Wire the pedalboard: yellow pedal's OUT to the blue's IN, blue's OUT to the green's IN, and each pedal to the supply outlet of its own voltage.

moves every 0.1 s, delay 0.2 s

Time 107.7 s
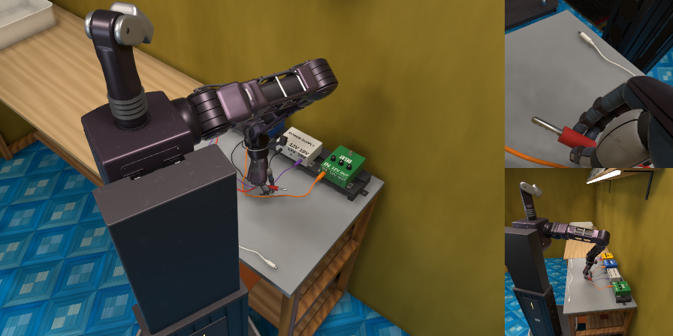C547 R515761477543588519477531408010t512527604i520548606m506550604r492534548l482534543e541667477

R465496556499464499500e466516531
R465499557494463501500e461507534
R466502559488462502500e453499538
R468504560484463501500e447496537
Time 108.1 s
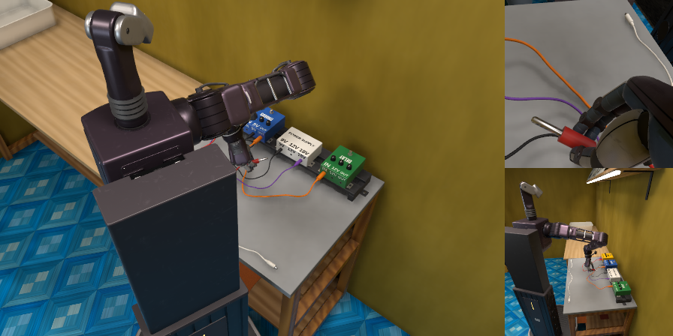C547 R501759500530588537524531408010t512527604i520548606m506550604r491535547l482535542e528674490

R473508556479467500500e441497533
R478512550476472499500e433502528
R485514539478480498500e436508519
R493515525484489498500e450514509
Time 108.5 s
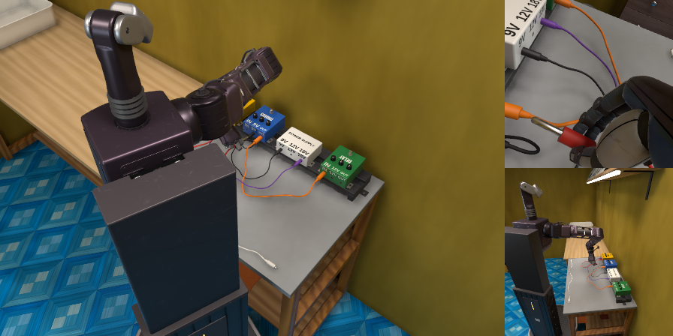C547 R490763523515597521564507423010t512527604i520548606m506550604r491535547l482535542e504673504

R499512511492495499500e471512503
R501505503
hold
hold
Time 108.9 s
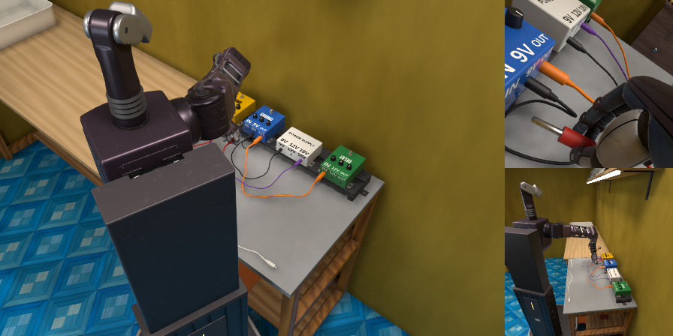C547 R488768530515599508572495430010t512527604i520548606m506550604r491535547l482535542e490677506

hold
hold
hold
R500500498
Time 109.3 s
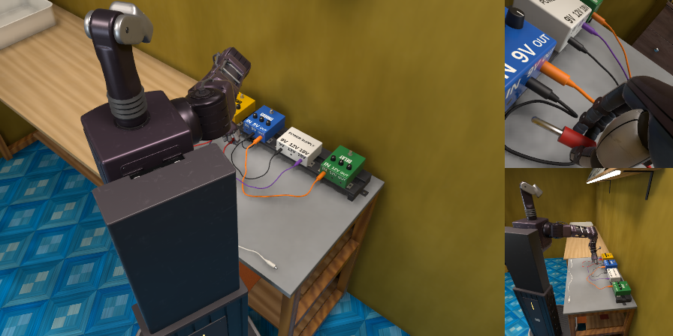C547 R488768530515599508572495430010t512527604i520548606m506550604r491535547l482535542e490677506

hold
R500499498
hold
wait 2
R504499503501502499500
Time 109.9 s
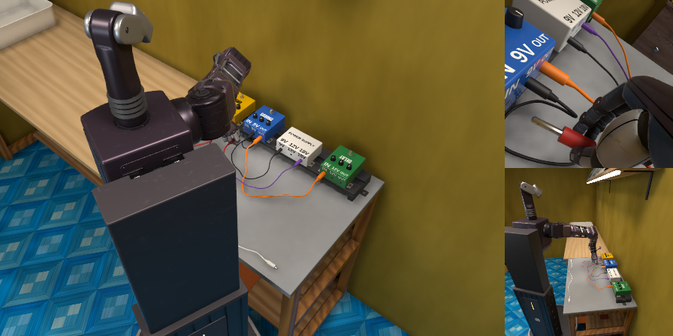C547 R488768530515599509572495430010t512527604i520548606m506550604r491535547l482535542e490677506

R507499508501503498500
R509499510t505521492i498488496m498491496r500501499
R507499509
R507499507501500500500
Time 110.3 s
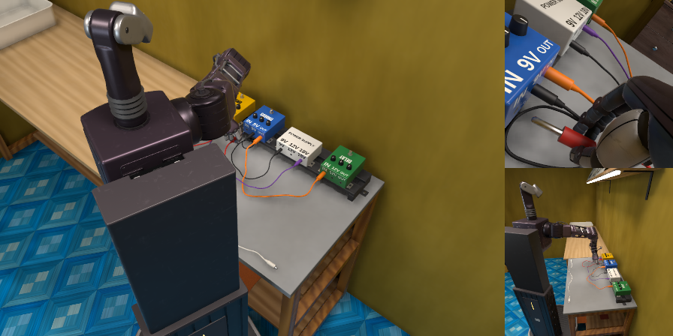C547 R490767532517598509570495429010t512527604i520548606m506550604r491535547l482535542e490678506

R506499506
hold
hold
hold
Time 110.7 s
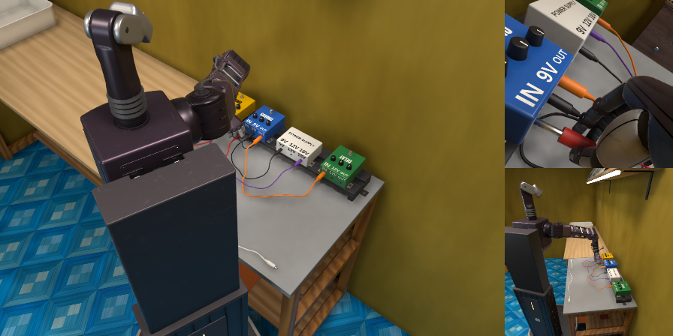C547 R493767535517598509570495428010t512527604i520548606m504550605r491536547l482535542e489679506

R501499500t506531485i496483492m500486493r500500501l500500501
R502499502t508539477i495479489m500482490
R504500504t508540475i496478488m500482489
R505500506i497477488m500481489r500501500
R506499507e495503500
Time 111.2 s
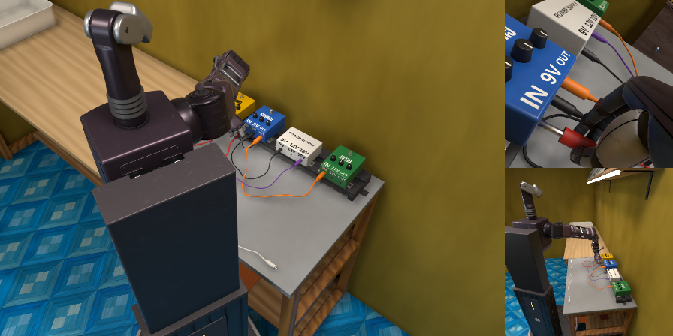C547 R494767536517598510570495429009t511528604i519548606m504550605r491536548l481535543e489680506

R507499508e495503500
R507500509e493504500
R508500510
R509499512
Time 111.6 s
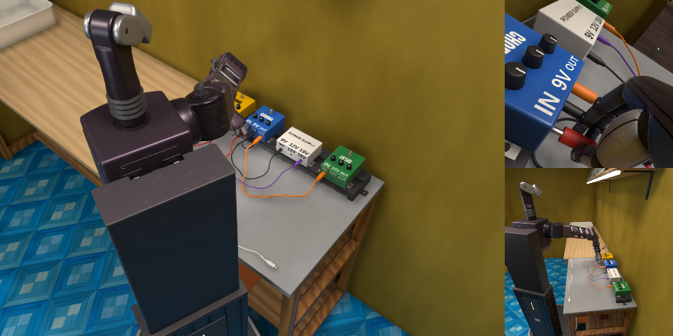C547 R495767538517598509570495428008t511529604i520548606m506550605r491537547l481535543e487681505

R509500511
R507500509
hold
Rt509539476r500500499
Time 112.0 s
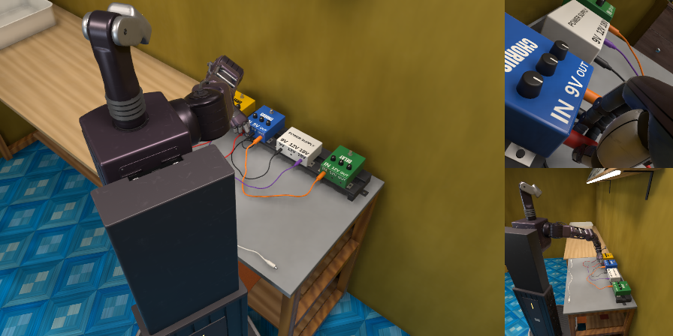C547 R497767541516598509569495428008t510529604i520548606m505550605r491537547l481535543e485683505

hold
hold
R500499500
R497499495
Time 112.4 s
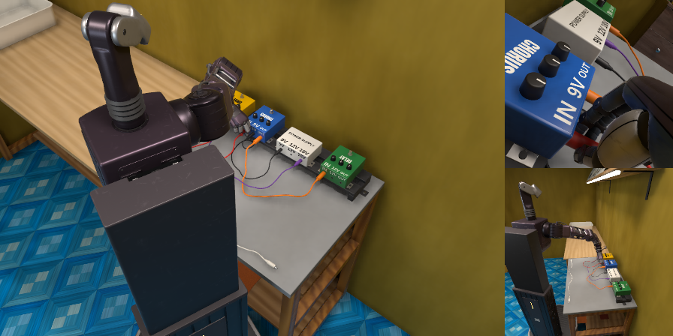C547 R498767541517598509569495428008t508529604i520548606m505550605r491536547l481535543e485684505

R497499495
R497499496
hold
hold
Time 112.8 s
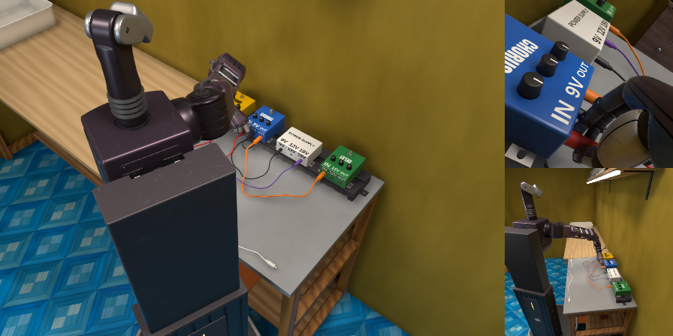C547 R497767540517598510569495428008t509529604i520548606m506550605r491536547l481535543e487681506

R499499498t504522491i497488495m499490495
R500499499t499500500i499500500m500499500
Rt500498500i500502500m500502500
R499497498t500496500i500504500m500504500
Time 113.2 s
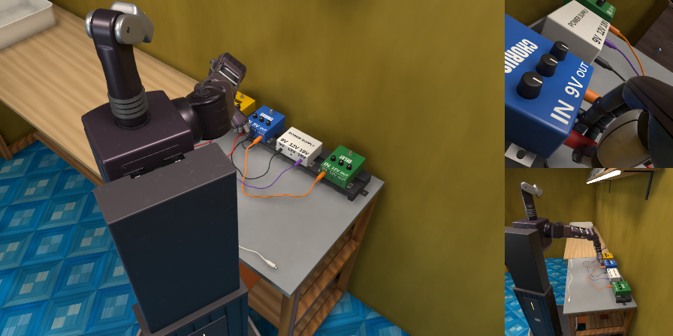C547 R497767540517598510570495428009t510528604i520548606m506550605r491536547l481535543e486681506

R494491495503499501500t501495499i500508499m500507499r500500501l500500501e507482505
R489485490506496503500t502496500m499506500r500498505l501498503
R479483483511490506500t502498500i500504499m499502500r500499503l500499503
R469484478515484508500t502500501r500498505l501498505e528468501
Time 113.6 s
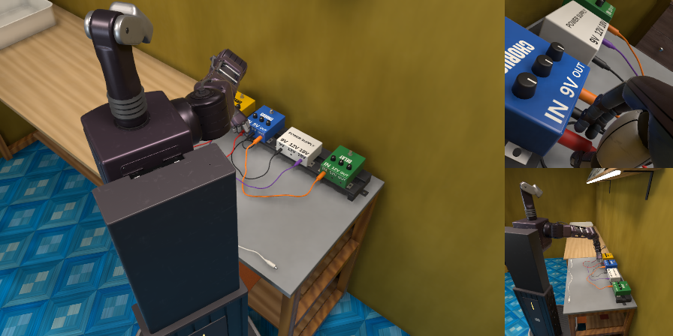C547 R496765540516598512571497429019t510523604i520554606m506556605r492536547l481535544e487678506

R457488475517479510500i500499500m500498500r500500503e526481497
R448491473517473511500l501499503e514490498
R455495478512477509500t501501500r500500502e505497499
R476497488506488505500l500500501
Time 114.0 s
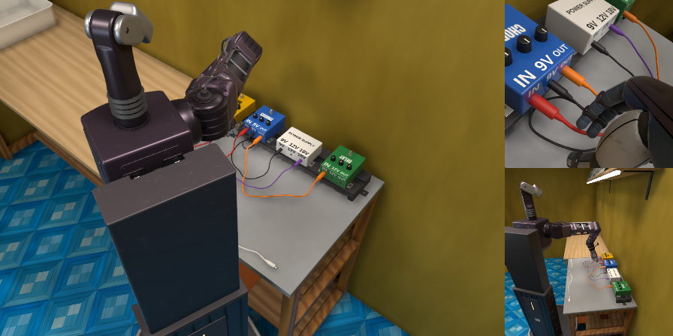C547 R479759531495593537587522455021t512522605i520556605m505556605r492535553l482533549e498665507

hold
Rr500500501
hold
R500500498r500499501
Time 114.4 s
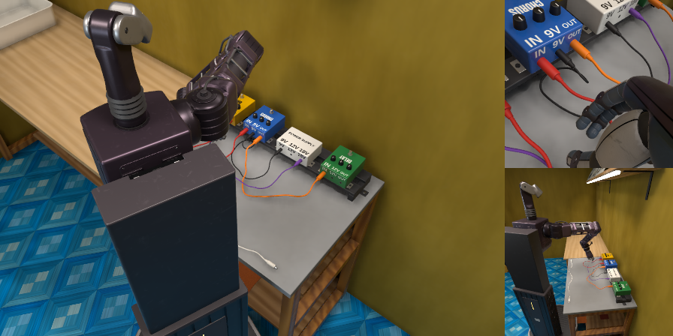C547 R473759528487590541590528466020t513523605i520556605m505556605r492534554l482533550e498665507

hold
Rt500499500i500502501m500499500
Rt500491501i499511502m499492495
Rt500479502i497523502m499482479
Rt500471499i495528498m500482466
Rt500474497i495522496m501491468
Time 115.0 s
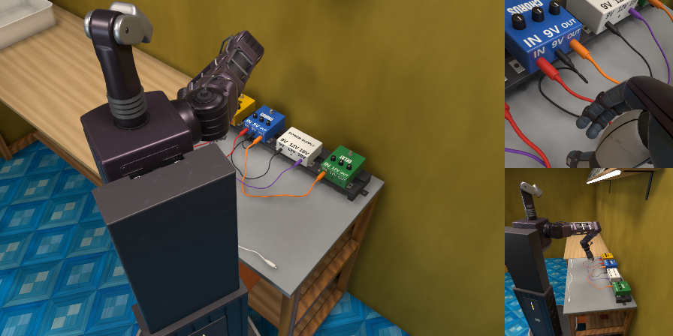C547 R473759528487590541590528466025t513519605i520562607m505551602r492533555l482533550e498665507

Ri495512497m501498478
hold
Rm500499495
Rm500500498
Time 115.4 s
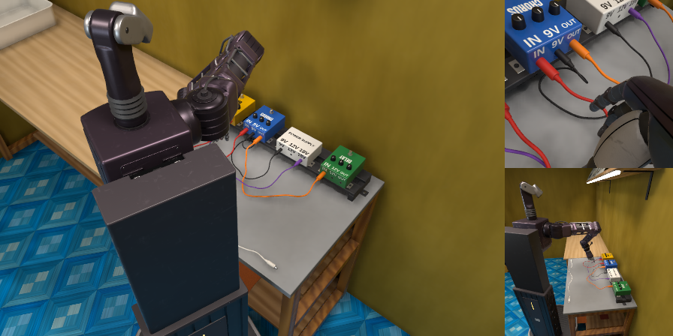C547 R473759528487590541590528466060t513491603i514588604m505537566r492533555l482533550e498665507

hold
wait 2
R477500489503487502500t500508500i499491499
R453501479507474505500t501514497i500483491
R439502472508467505500t500516490i500484489
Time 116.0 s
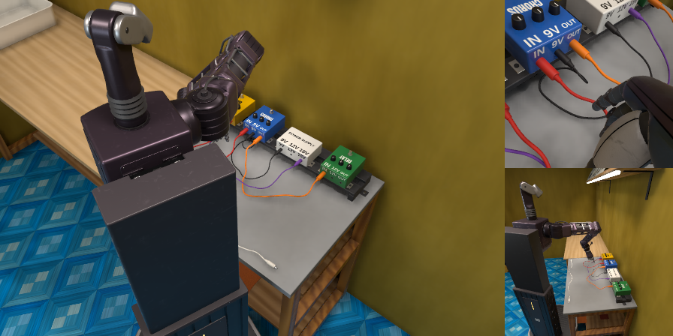C547 R472759528487590541590528467061t512489603i513589604m505537563r492533555l482533550e497665507

R439503472506466503500t500514487i501489488e461507505
R440506473505465500500t500511490i501491494e453508503
R441508475505466497500t501511495i501490498
R442511474505466494500t501510498i501489500
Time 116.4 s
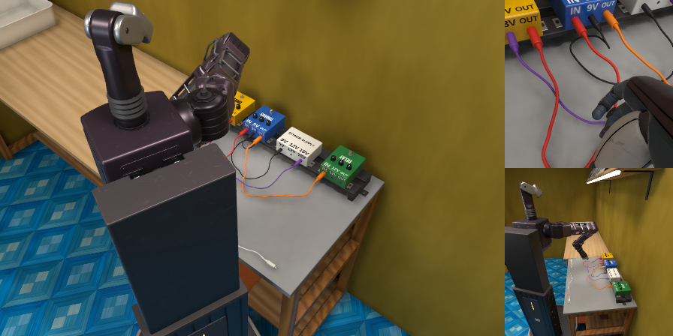C547 R451760519466586539594534506034t513506596i513570594m505537563r492533555l482533550e486668509

R442514475507465490500t500505499i500495500
R446520477509467486500i501496500
R452525479511470484500e435525472
R467528485510480487500t500501500
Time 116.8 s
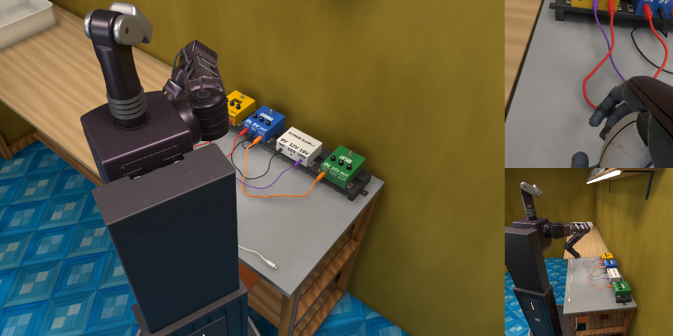C547 R424765507458587525579521557017t514518590i514558592m505537563r492533555l482533550e457676504

R482527491508489491500t501503500i500499500
R494518497504496495500
Rt501505499i501494498m500500499r500500499
Rt501502500i499500500m500499500r500501500
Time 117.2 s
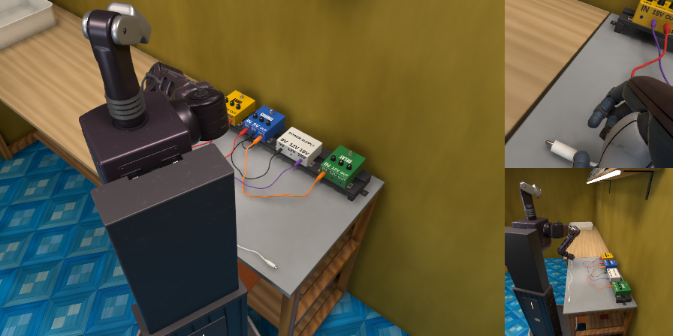C547 R413777502467591526564501577015t514520590i515557592m505537563r492533555l482533550e443685495

Rt500501500m500499500
Ri499503501m500500501r500500501
R498502500500501500500
R495508503500502500500m500501500
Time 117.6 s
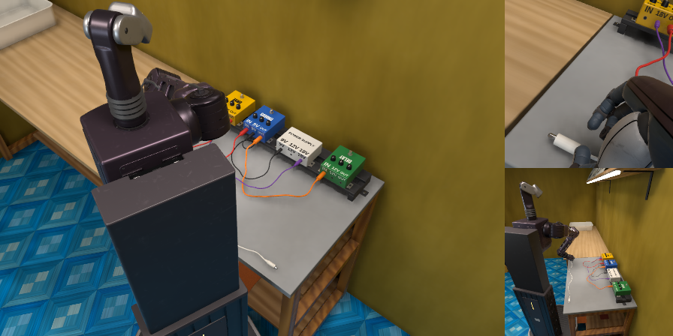C547 R413777502468591527564500577011t515522590i514555591m505536562r492534555l482533550e443685495

R493512504500502500500
R494512503500502500500
R496511501
R497511500
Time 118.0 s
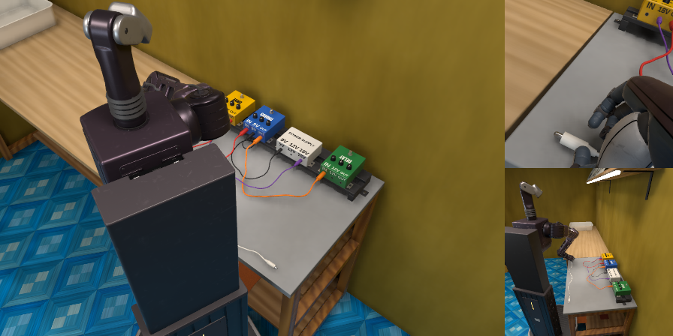C547 R411781504468591527565500576012t514522590i514557592m505537562r492534556l482533550e442689493

R499509500e503511496
hold
hold
hold
